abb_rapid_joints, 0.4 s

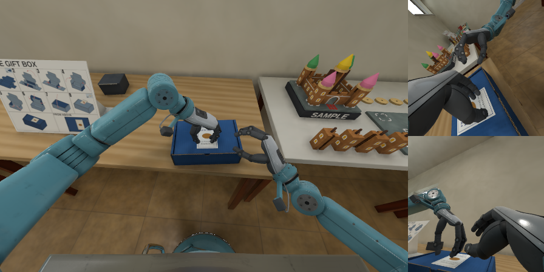R joints -3 47 -28 131 71 13 -5, 419 -106 950, 49 81 -31, 64 -10 77, 30, tips 15 24 124, 21 70 125, 4 70 125. L joints 66 21 -56 104 69 -80 -12, 458 -3 910, 0 2 -100, -17 99 2, 34, tips 15 -22 124, 21 -71 125, 4 -72 125. Torso joints 254. Base. Head 0 52. Camera 165 0 1302, 62 0 -78, 0 -100 0
T_ROB_R: MoveAbsJ [-2.6,46.9,-27.5,130.6,71.1,13.2,-4.7], vmax, fine, tool0;
T_ROB_R: g_MoveTo 30.1;
T_ROB_R: Set_thumb [15.3,24.4,124.2];
T_ROB_R: Set_index [21.4,69.6,125.2];
T_ROB_R: Set_middle [4.3,69.5,125.5];
T_ROB_L: MoveAbsJ [65.7,21.1,-55.6,104.2,69.2,-79.5,-12.4], vmax, fine, tool0;
T_ROB_L: g_MoveTo 34.1;
T_ROB_L: Set_thumb [15.3,-22.3,124.1];
T_ROB_L: Set_index [21.1,-71.2,125.3];
T_ROB_L: Set_middle [4.1,-71.7,125.4];
Set_torso [253.9];
Set_base [0.0,0.0,0.0];
Set_head [0.1,51.6];

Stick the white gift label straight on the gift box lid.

T_ROB_R: MoveAbsJ [-2.5,46.9,-27.6,130.5,71.0,13.2,-4.7], vmax, fine, tool0;
T_ROB_R: g_MoveTo 30.5;
T_ROB_R: Set_thumb [15.5,24.7,124.2];
T_ROB_R: Set_index [21.4,69.7,125.2];
T_ROB_R: Set_middle [4.4,69.0,125.4];
T_ROB_L: MoveAbsJ [63.9,21.6,-56.4,104.6,68.0,-78.2,-12.8], vmax, fine, tool0;
T_ROB_L: g_MoveTo 34.4;
T_ROB_L: Set_thumb [15.4,-22.0,124.2];
T_ROB_L: Set_index [21.1,-70.7,125.3];
T_ROB_L: Set_middle [4.1,-71.8,125.4];
Set_base [0.0,0.1,0.0];
